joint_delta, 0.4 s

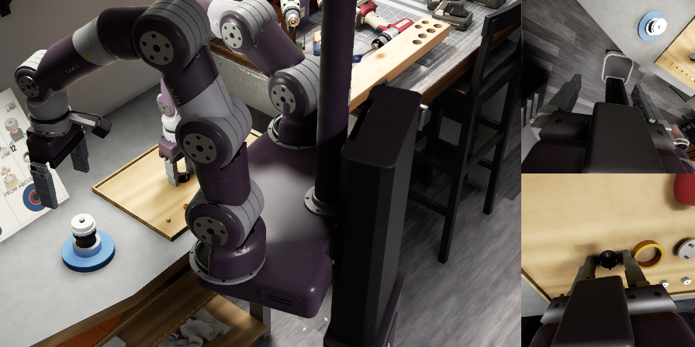R joints 19 56 29 87 0 9 1, 408 -307 22, -1 0 -100, -33 -94 0, 52. L joints -1 4 4 117 0 55 1, 371 183 399, 0 0 -100, 0 -100 0, 94. Torso joints 835. Base. Camera -344 1052 1309, 28 -71 -64, -93 -36 -1

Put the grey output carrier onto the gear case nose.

R501500500500500501499448 B500500500
